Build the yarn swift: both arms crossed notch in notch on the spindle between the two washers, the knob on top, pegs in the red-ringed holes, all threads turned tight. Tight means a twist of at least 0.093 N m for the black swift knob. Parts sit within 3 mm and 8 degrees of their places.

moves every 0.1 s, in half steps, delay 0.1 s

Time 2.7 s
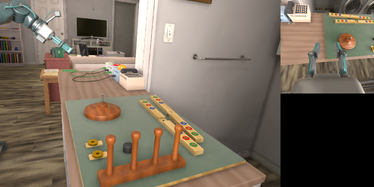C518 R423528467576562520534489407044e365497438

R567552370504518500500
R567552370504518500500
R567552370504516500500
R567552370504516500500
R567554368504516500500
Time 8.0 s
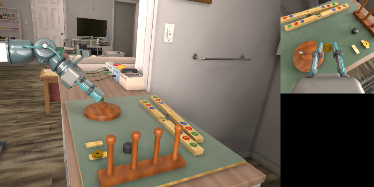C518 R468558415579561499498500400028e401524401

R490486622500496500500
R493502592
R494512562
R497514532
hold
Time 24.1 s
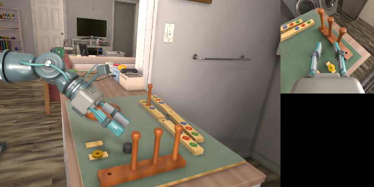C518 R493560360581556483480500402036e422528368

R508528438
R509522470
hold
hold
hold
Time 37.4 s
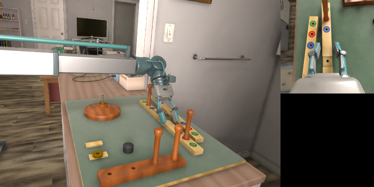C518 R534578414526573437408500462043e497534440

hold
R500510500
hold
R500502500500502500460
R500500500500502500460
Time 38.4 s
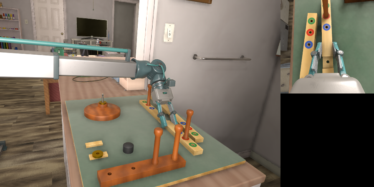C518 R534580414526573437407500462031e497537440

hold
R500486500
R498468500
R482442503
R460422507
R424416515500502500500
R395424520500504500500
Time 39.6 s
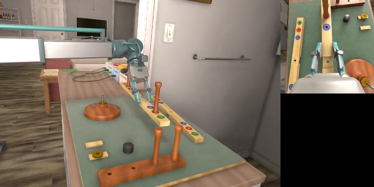C518 R505560420524573436406500465031e473520443

R353464525500506500500
R357470525
R367480525500506502500
R397496518
R428510513
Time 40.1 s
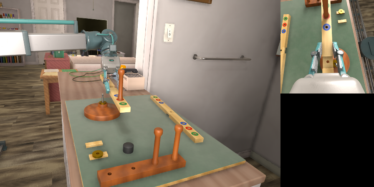C518 R477554425522573435405500468031e446514447

R462514505
hold
hold
hold
R500498502502500500500
hold
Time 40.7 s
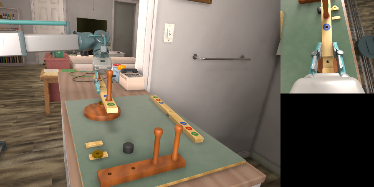C518 R470556426521573435405499469031e438516448

hold
R500508500
R500518500
R500526500
R500528500
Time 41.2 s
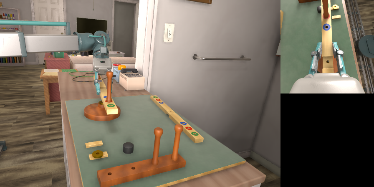C518 R471558426521573435405500469031e438517448

R500528500
R500528500
R500520500
hold
hold
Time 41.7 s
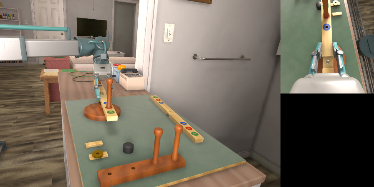C518 R471563426521573435405500469031e438521448

R500500502
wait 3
R500508500
R500518500
R500526500
R500528500
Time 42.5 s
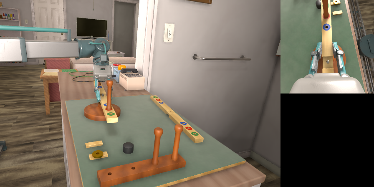C518 R471565426521573435405500469031e439523448

hold
R500512500500500500512
hold
hold
hold
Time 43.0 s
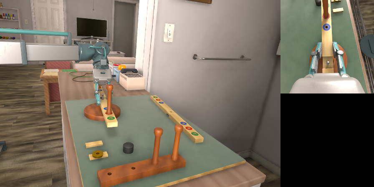C518 R471568426521573435405500468033e439526448

hold
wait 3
R498486500
R498470498
R496452490500498500500
R493442474498492500500
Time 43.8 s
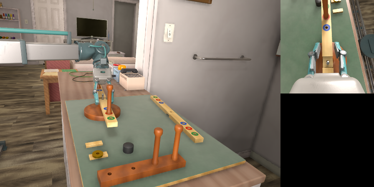C518 R471566426521573435405500469043e438525448

R486448440496480498500
R477460405494470496493
R472478375492460494500
R471490359490456494500
R481498357490452494500
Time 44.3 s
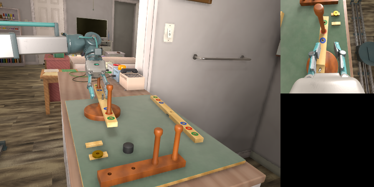C518 R468558414531571437410500456037e430518435

R495502360490450492500
R513504365490448492500
R530504373490448490500
R550504382492448490500
R566504392492448490500
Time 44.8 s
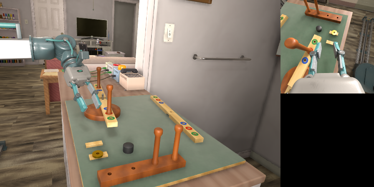C518 R467558386554566447430500429036e415521405

R587504401494448490500
R605504408494450488500
R621504418496450488500
R630508427496452488500
R630516437498456490500
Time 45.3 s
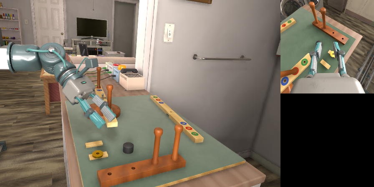C518 R484559366573559467459500409036e418525379

R622524446498464490500
R599530461498474492500
R567532476500484494500
R536524487500492498500
R516512495
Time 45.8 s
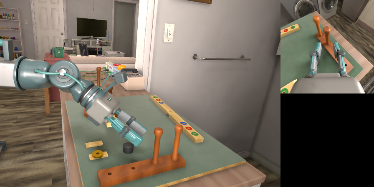C518 R506563356582554484481500402036e434531363

hold
hold
hold
R508506498
R518510497
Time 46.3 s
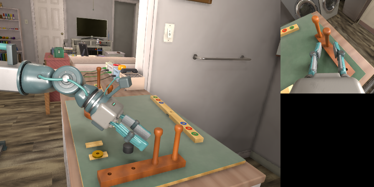C518 R508565356583554485483500402036e436532361

R534518495
R544520492
R544518492
R538512493
R524506497
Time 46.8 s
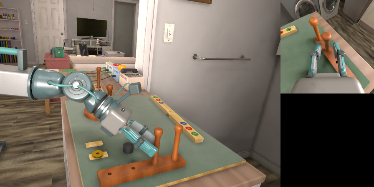C518 R514568355583554485483500402036e442535361

hold
R504500500
R500500500500500500464
hold
R500500500
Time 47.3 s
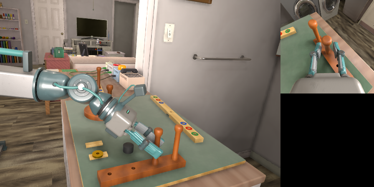C518 R517568354583554485483500402035e445536360

hold
hold
hold
hold
hold
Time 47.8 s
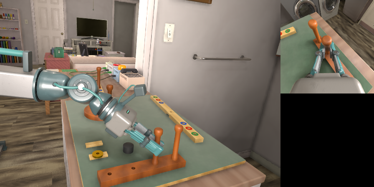C518 R517568354583554485483500402012e445536360

R500486500
R500472500
R500452508
R503440522500498500500
R506436558500492500500
R509442596500488500500
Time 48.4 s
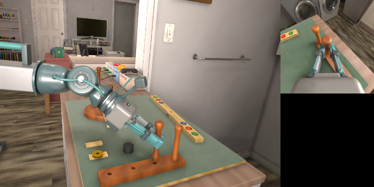C518 R517563355583554486483500402012e445531361

R512456628500486498500
R515470644500484498500
R515480652500482500500
R515486656500482500500
R514490658500482500500
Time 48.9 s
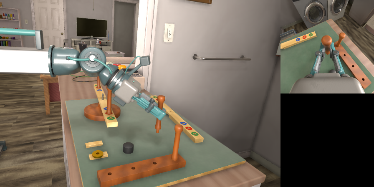C518 R519554378584554493492500400012e447523377

R514492658500482500500
R513496656500482500500
R515498656500480500500
R515500656502480500500
R516502658502482500500
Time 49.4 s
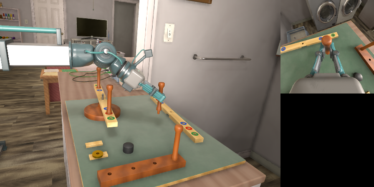C518 R522552409584554503504499400012e451522399

R514504658502482500500
R514508658500482500500
R513510656500482500500
R513512656500482500500
R513516656500482500500
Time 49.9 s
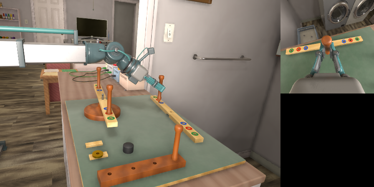C518 R525553440583554513516500401012e455523422

R515520654500482500500
R513526648500482500500
R513532636500484500500
R510536604502486500500
R506536568
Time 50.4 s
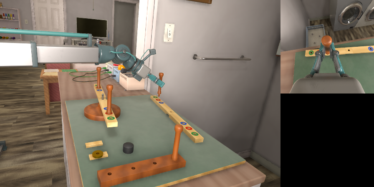C518 R528558470581554523527499404012e461526444

R503526534
R500514514500498500500
hold
hold
hold
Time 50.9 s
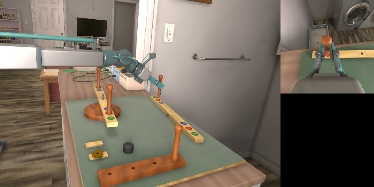C518 R529562478580554526531500405012e462531450

R498510500
R498518500
R498526500
R500528500
R502530500
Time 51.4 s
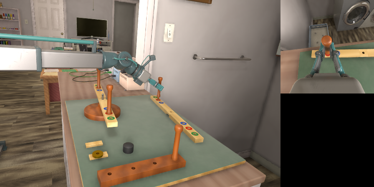C518 R529565478580554526531500405012e462533450

R502532500
R506538502
R508542502
R508540502
R508532502
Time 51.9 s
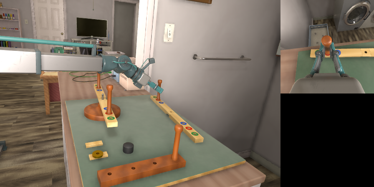C518 R529568478581553527531500405012e462537450

R506518502
R504510502
R502504500
R500498500
R498496500
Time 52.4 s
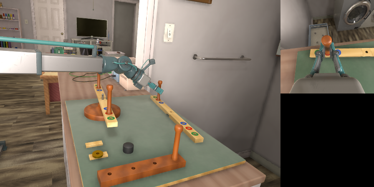C518 R529569478580554526531500405012e462537450

hold
hold
hold
R500498500
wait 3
R500498500
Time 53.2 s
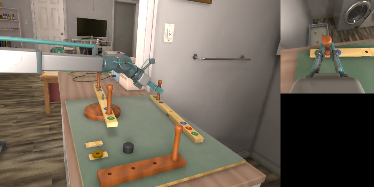C518 R529568478580554526531500405012e462536450

hold
hold
R500500500
R500502500500500500521
hold
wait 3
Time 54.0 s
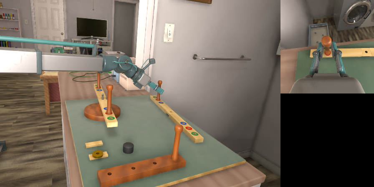C518 R529568479580554526531500405030e462536450

hold
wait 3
R488494494
R474488491
R453478482
R441470470500502500500
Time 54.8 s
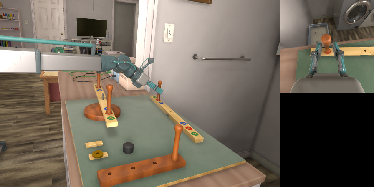C518 R526568478580554526531500405033e461536449

R442466440500506500500
R453466410500512500503
R470470379500520500500
R485474362500524500500
R495478354500526500500
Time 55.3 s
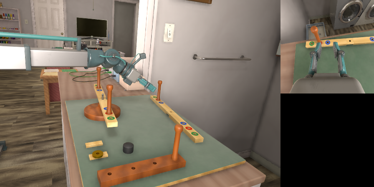C518 R517561463582554521524500403036e450530440

R501480350500526500500
R503482350500526500500
R505482348500528500500
R505482348498528500500
R505480350498528498500
